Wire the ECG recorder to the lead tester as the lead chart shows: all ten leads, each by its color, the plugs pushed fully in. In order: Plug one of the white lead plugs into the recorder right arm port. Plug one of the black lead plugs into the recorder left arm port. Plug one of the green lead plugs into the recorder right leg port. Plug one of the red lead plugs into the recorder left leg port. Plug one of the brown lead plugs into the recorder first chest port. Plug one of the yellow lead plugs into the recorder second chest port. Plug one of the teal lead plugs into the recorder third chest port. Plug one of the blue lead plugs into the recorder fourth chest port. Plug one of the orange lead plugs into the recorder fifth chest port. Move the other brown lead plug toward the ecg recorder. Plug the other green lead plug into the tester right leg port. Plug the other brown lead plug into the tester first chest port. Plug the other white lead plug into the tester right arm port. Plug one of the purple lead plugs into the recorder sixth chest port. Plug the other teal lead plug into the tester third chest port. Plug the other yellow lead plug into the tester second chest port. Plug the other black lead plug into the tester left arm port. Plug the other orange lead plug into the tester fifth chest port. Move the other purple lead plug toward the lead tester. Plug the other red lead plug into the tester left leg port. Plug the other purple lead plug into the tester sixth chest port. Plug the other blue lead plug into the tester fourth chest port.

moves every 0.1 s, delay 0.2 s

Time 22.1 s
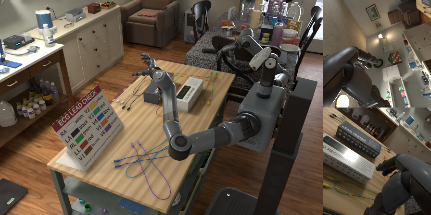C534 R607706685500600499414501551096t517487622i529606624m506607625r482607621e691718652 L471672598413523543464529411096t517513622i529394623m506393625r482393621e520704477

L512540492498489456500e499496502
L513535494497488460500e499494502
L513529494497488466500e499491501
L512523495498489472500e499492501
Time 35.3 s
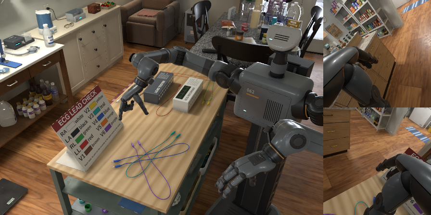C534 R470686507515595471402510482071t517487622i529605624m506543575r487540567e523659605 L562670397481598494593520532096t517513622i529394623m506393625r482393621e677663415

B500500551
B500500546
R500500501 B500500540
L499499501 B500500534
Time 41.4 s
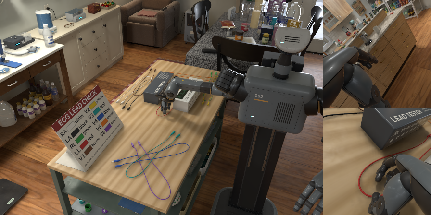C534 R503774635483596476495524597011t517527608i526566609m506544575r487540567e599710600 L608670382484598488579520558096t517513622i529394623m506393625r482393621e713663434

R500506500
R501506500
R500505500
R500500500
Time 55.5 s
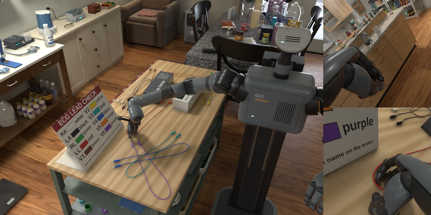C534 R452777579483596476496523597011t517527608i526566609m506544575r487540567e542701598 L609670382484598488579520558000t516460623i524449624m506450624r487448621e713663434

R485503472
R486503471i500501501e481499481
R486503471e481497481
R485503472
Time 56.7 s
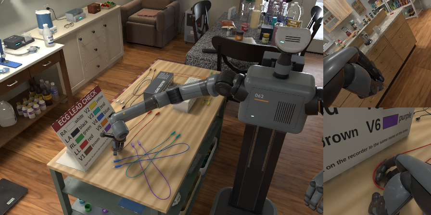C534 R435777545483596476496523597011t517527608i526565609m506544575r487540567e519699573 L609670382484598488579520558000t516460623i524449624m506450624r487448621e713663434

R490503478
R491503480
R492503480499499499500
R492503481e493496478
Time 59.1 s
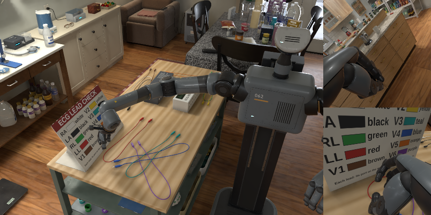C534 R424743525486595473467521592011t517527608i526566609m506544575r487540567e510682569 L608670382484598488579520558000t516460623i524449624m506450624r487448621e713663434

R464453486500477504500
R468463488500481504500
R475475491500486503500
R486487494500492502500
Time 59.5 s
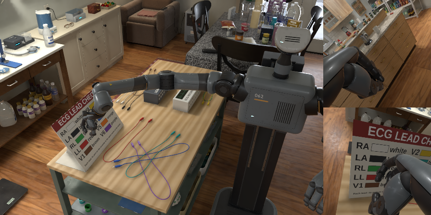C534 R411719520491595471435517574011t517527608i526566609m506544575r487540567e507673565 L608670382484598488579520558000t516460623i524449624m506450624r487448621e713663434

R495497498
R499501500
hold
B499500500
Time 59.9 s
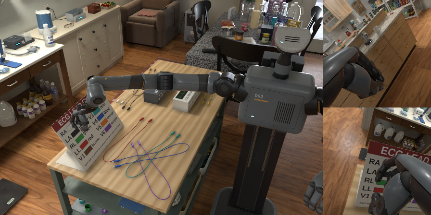C534 R404712517493595470425515564011t517527608i526566609m506544575r487540567e505671559 L608670382484598488579520558000t516460623i524449624m506450624r487448621e713663434

B492500500
B478500500
B463500500
B452500499
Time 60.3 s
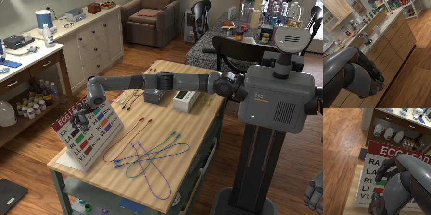C534 R404712517493595470425514565011t517527608i526566609m506544575r487540567e506671560 L608671383484598489579520558000t516460623i524449624m506450624r487448621e713663436

B446500499
B443500499
B447500499
B455500500
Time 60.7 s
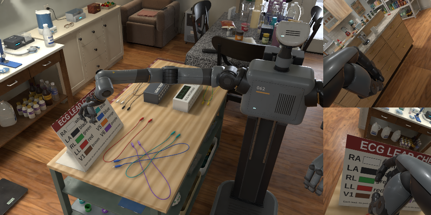C534 R412712536492595470425514565011t517527608i526566609m506544575r487540567e513671578 L616670402484598488579520558000t516460623i524449624m506450624r487448621e720663453

B467500500
B482500500
B494500497
B500500487
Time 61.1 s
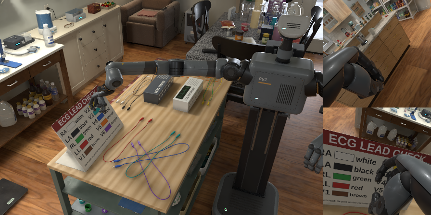C534 R420712555492595469425515565011t517527608i526566609m506544575r487540567e521671597 L624670421484598488579520558000t516460623i524449624m506450624r487448621e728663472

B501500472
R500501502 L498500501 B501500456
R500500506 B500500444
B500500436
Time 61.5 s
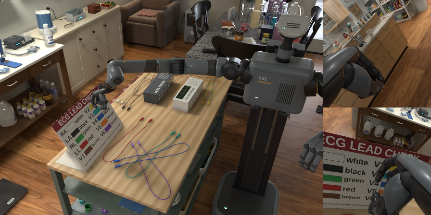C534 R420712561492595470427514566011t517527608i526566609m506544575r487540567e522671603 L620671421483598489580520556000t516460623i524449624m506450624r487448621e724663470

R500500502 L499499501 B500500430
B500500427
R500499499 B500500428
B500500432
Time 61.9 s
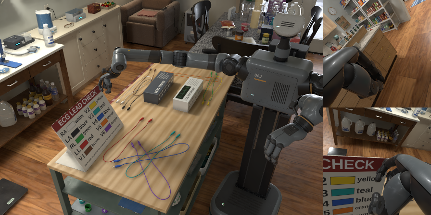C534 R421712608486595472441515580011t517527608i526566609m506544575r487540567e529671626 L590670431482598492590520539000t516460623i524449624m506450624r487448621e703663458

B500500439
B500500448
B500500461
R500499497 B500500475
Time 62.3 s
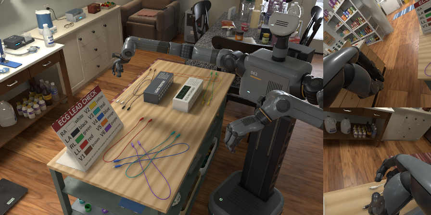C534 R432712655481595476459515590011t517527608i526566609m506544575r487540567e542671650 L560670447481598496596520519000t516460623i524449624m506450624r487448621e677663450

L502501498 B500500490
R500499497 L502500498
L502500498
hold
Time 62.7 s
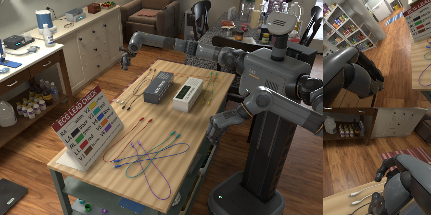C534 R439712673478595477467515593011t517527608i526566609m506544575r487540567e548671659 L550670455480598498597520511000t516460623i524449624m506450624r487448621e666663448

hold
hold
hold
R500503500e500503500 L500503500e500503500
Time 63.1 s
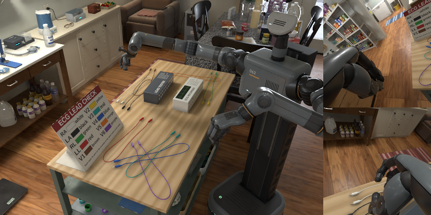C534 R439712672479595477467514593011t517527608i526566609m506544575r487540567e548671659 L550670454480598498597520511000t516460623i524449624m506450624r487448621e667663448

R500509500e500509500 L500509500e500509500
R500516500e500516500 L500516500e500516500
R500522500e500522500 L500522500e500522500
R500527500e500525500 L500527500e501525500
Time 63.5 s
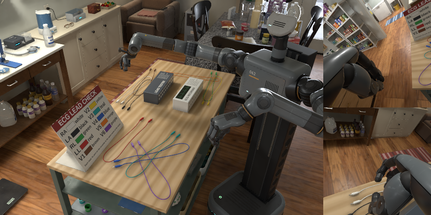C534 R439714672478595477467515593011t517527608i526566609m506544575r487540567e548673659 L550672454480598498597520511000t516460623i524449624m506450624r487448621e667665448

R500529500e501526500 L500529500e501526500
R500524500e500523500 L500524499e501523500
R501522500e501521501 L500522500e501523500
R501521500e500522501 L501522500e501523500
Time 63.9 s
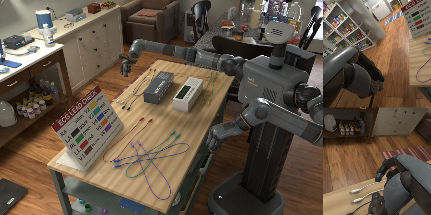C534 R439725672479595477467515593011t517527608i526566609m506544575r487540567e548683659 L550684454480598498597520511000t516460623i524449624m506450624r487448621e667675448

R500522500e500523500 L501522500e500522500
R500521499e500522500 L500521500e500522500
R500521500e500522500 L500521500e499522500
R500521500e500522500 L500521500e500522500
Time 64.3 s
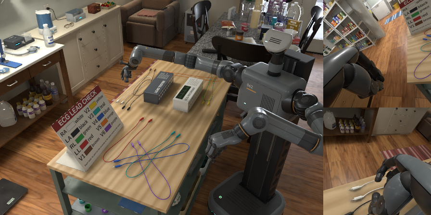C534 R439735672479595478467514593011t517527608i526566609m506544575r487540567e548693659 L550693454480598498597520511000t516460623i524449624m506450624r487448621e667685448

R500519500e500521500 L500519500e499521500
R500512500e500517500 L500513500e499517500
R500505500 L500506500
hold
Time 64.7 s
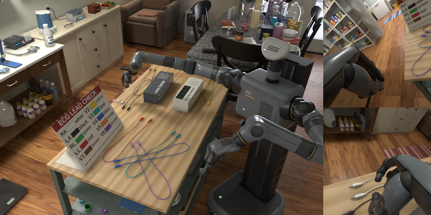C534 R439744672478595477467515593011t517527608i526566609m506544575r487540567e548702659 L550703454480598498597520511000t516460623i524449624m506450624r487448621e667695448

L501500500
hold
hold
R493511500500495501500
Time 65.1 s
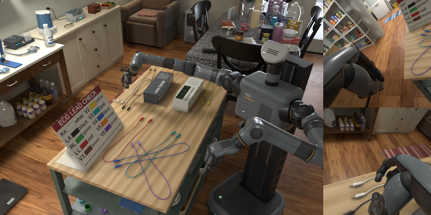C534 R439745672478595478467514593011t517527608i526566609m506544575r487540567e548704659 L550704454480598498597520511000t516460623i524449624m506450624r487448621e667697448

R488523500501489502500
R490540500501486502500
R496553500501484503500
R499552500501486503500
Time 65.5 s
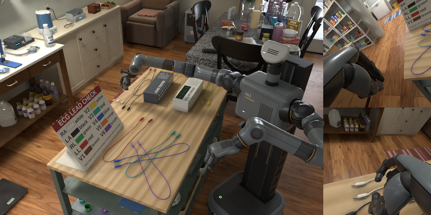C534 R437750672479595476459514590011t517527608i526566609m506544575r487540567e547707657 L550704454480598498597520511000t516460623i524449624m506450624r487448621e667697448

R500541499501491502500
R500523499501495501500
R500508499
hold
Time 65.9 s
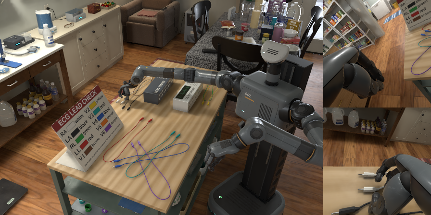C534 R435769672481595474443511582011t517527608i526566609m506544575r487540567e548716657 L550704454480598498597520511000t516460623i524449624m506450624r487448621e667697448

hold
R500481501
R499463500e502487506
R500455500e502485506
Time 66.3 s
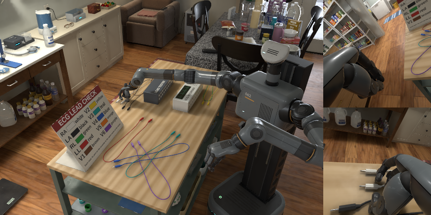C534 R435773671481595474441510580011t517527608i526566609m506544575r487540567e548717656 L550704454480598498597520511000t516460623i524449624m506450624r487448621e667697448

R501457500e501485504
R500456500
R500459500
R500475500
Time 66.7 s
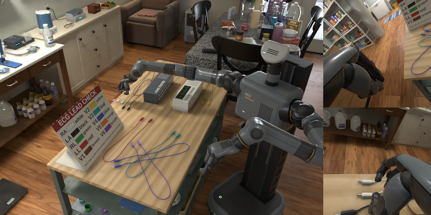C534 R435755671481595474441510580011t517527608i526566609m506544575r487540567e549711659 L550704454480598498597520511000t516460623i524449624m506450624r487448621e667697448

hold
hold
hold
hold
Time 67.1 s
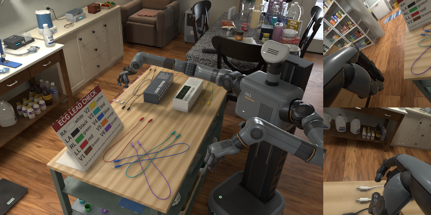C534 R435744671481595474441510580011t517527608i526566609m506544575r487540567e548706659 L550704454480598498597520511000t516460623i524449624m506450624r487448621e667697448

hold
R500499499
R498499496500499500500
R497499491500498500500
R496498487500497501500e497494499
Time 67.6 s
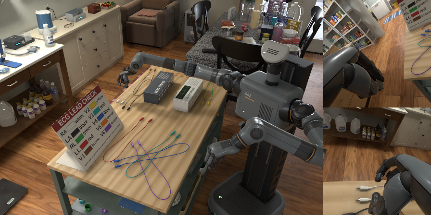C534 R435744671481595474441510580011t517527608i526566609m506544575r487540567e548706659 L550704454480598498597520511000t516460623i524449624m506450624r487448621e667697448

R494498484500496501500e497491498
R494497482501496500500e496491496
R494496481501496500500e494491495
R494496482500496500500e495488496
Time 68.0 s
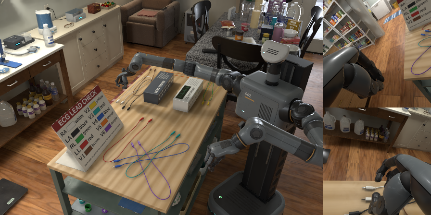C534 R433744666482595474437510577011t517527608i526566609m506544575r487540567e547704658 L550704454480598498597520511000t516460623i524449624m506450624r487448621e667697448

R495497484500496500500e496487496 Le500500499
R497496487501497500500e496486496
R499497492501498500500
R500497497500499499500
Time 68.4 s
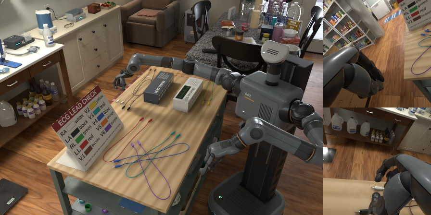C534 R431742658484595474433509574011t517527608i526566609m506544575r487540567e545699656 L550704454480598498597520511000t516460623i524449624m506450624r487448621e667697448

R501497502e500486498
R502498507500501500500e500476499
R503496512500503501500e501479500
R505497514499503500500e502487501
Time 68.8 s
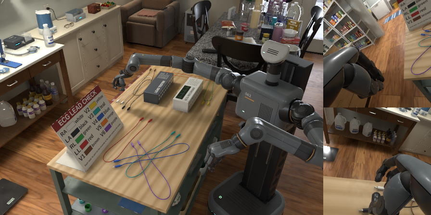C534 R431741656485595474432509572011t517527608i526566609m506544575r487540567e544694655 L550704454480598498597520511000t516460623i524449624m506450624r487448621e667697448

R505497517499503500500e503490502
R505498519500504500500e504491502
R506499518500504500500e503491502
R506498515499504500500
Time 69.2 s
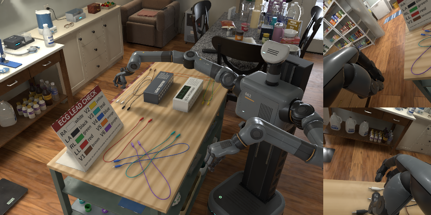C534 R432740662483595474435509575011t517527608i526566609m506544575r487540567e546687656 L550704454480598498597520511000t516460623i524449624m506450624r487448621e667697448

R505498513499503500500
R504499511500503500500
R502500506
R501500502
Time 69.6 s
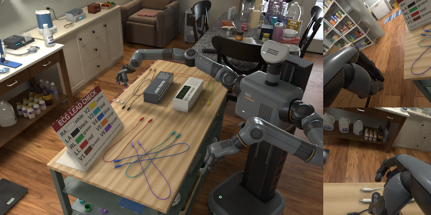C534 R435739670482595474439510579011t517527608i526566609m506544575r487540567e547685657 L550704454480598498597520511000t516460623i524449624m506450624r487448621e667697448

hold
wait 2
R500501500
R500506500500499500500
R500526500499496500500
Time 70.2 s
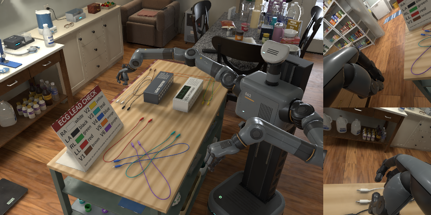C534 R435739671482595474441510580011t517527608i526566609m506544575r487540567e548684657 L550704454480598498597520511000t516460623i524449624m506450624r487448621e667697448

R500547500499494501500
R500557501500493501500
R500556501500493500500e495525497
R500548501499495500500e494524495
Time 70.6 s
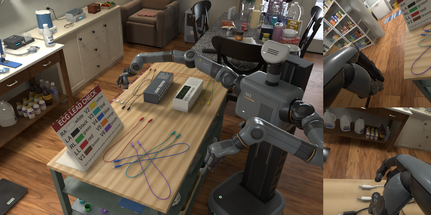C534 R435750671483595473437510577011t517527608i526566609m506544575r487540567e547688657 L551704454480598498597520511000t516460623i524449624m506450624r487448621e667697448

R500535500500497501500
R501519500
hold
hold
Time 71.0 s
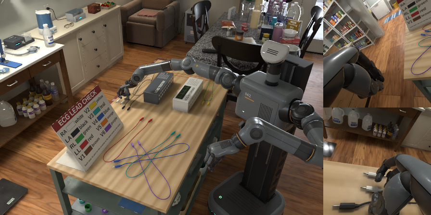C534 R435771671485595471431511571011t517527608i526566609m506544575r487540567e544699655 L550704454480598498597520511000t516460623i524449624m506450624r487448621e667697448

hold
R500500500
R499502502
R498504504499501499500
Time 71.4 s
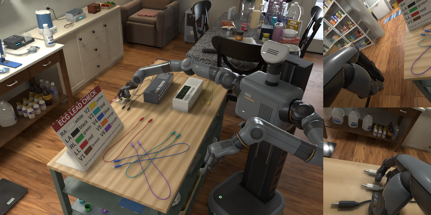C534 R435772671484595471431510571011t517527608i526566609m506544575r487540567e544699655 L550704454480598498597520511000t516460623i524449624m506450624r487448621e667697448

R498506503499502499500
R499507502
R501507500
R503504499
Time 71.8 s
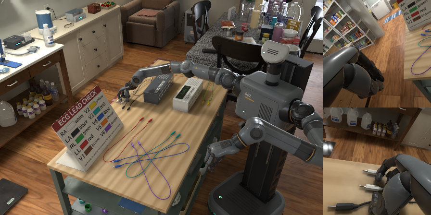C534 R434774672485594471432511572011t517527608i526566609m506544575r487540567e543702654 L550704454480598498597520511000t516460623i524449624m506450624r487448621e667697448

R504503498
R504502498
hold
R501501499
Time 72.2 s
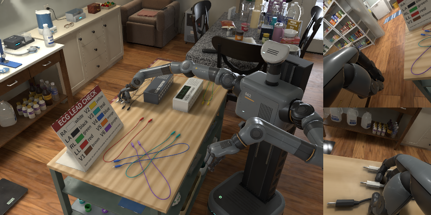C534 R436776672485594471432511572011t517527608i526566609m506544575r487540567e544702654 L550704454480598498597520511000t516460623i524449624m506450624r487448621e667697448

hold
hold
hold
R501501500
R501503500501500501500
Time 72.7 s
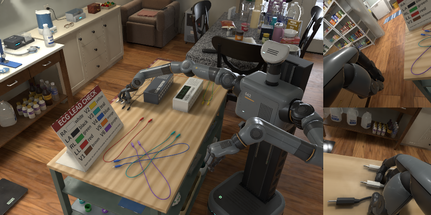C534 R436777672485594471432511572011t517527608i526566609m506544575r487540567e544702655 L550704454480598498597520511000t516460623i524449624m506450624r487448621e667697448

R501505500
R500500500500500500500
hold
hold
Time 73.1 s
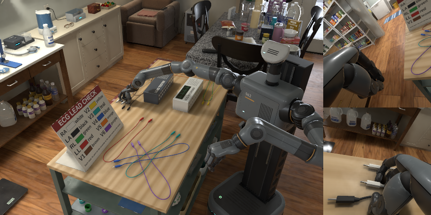C534 R436777672484595472432510572011t518527607i526566609m506544575r487540567e544702655 L551704454480598498597520511000t516460623i524449624m506450624r487448621e667697448

hold
hold
hold
Rt500501500i500499500
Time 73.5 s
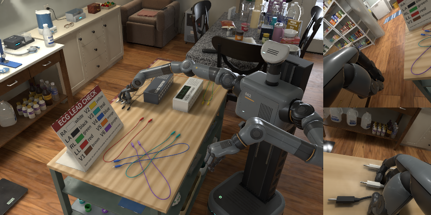C534 R436777672484595471432510572011t518527608i526566609m506544575r487540567e544702655 L550704454480598498597520511000t516460623i524449624m506450624r487448621e667697448

R500500500501500500500t500505500i500495500
hold
Ri500495500
Ri500495500
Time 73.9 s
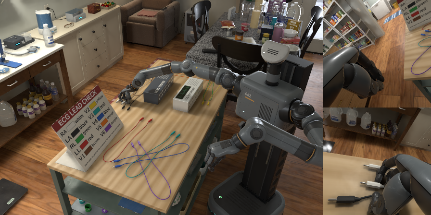C534 R436777672484595472432510572008t518529608i525563609m506544575r487540567e544701655 L550704454480598498597520511000t516460623i524449624m506450624r487448621e667697448

Ri500495500
Rt500502500i500495500
Rt500503500i500495500
R500501500t500501500i500499500
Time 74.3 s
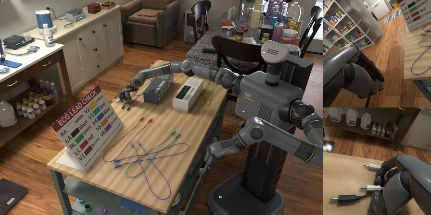C534 R436777672484595472432510572002t518531608i525557609m506544575r487540567e544701655 L550704454480598498597520511000t516460623i524449624m506450624r487448621e667697448

Rt500505498i500495497m500500499r500500499
Rt501512495i499489493m500500497r500500497
Rt502518491i499484489
Rm500500497r500500497
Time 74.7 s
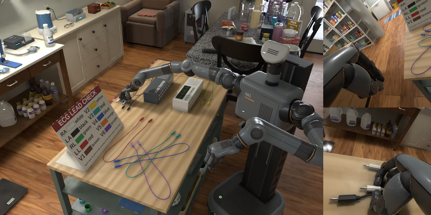C534 R436777672484595472432510572001t518532608i525555609m506544575r487540567e544701655 L550704454480598498597520511000t516460623i524449624m506450624r487448621e667697448

Rm500500497r500500497
Ri499484489m500500497r500500497
Rm500500497r500500497
hold
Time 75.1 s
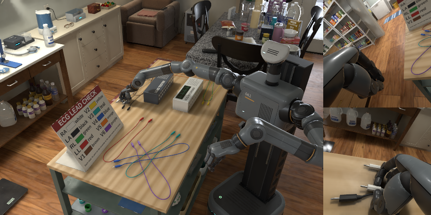C534 R436777672484595472432510572000t517533607i525554609m506544570r487540562e544701655 L550704454480598498597520511000t516460623i524449624m506450624r487448621e667697448

R500500500m500500497r500501497
R502489497
R506475492500501500500m500500497r500501498
R514464481499502499500t503515493i499486491m500500497r500501498
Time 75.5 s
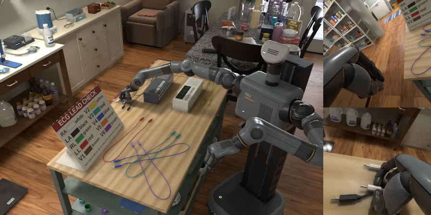C534 R436777671484595472432510572000t517534607i525554609m506544567r487541559e544701655 L550704454480598498597520511000t516460623i524449624m506450624r487448621e667697448

R523461469498503498500m500501498
R530465460498504496500t504516492i499485490r500501499
R534471455497505495500t504517491i499484488
R535477452497505495500
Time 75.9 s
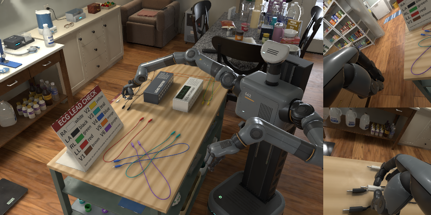C534 R444762662484595472435512575000t516534607i525554609m506544564r487542556e550685659 L550704454480598498597520511000t516460623i524449624m506450624r487448621e667697448

R536481450496506495500
R537485449496506495500
R538487449496506494500
R538489448496506494500
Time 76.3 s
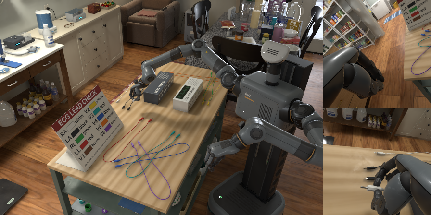C534 R460753641488594468443519580000t516534607i525554609m506545564r486543556e558672662 L550704454480598498597520511000t516460623i524449624m506450624r487448621e667697448

R538490448495506494500
R537492449495506494500
R537493450495507494500
R533494456496506495500
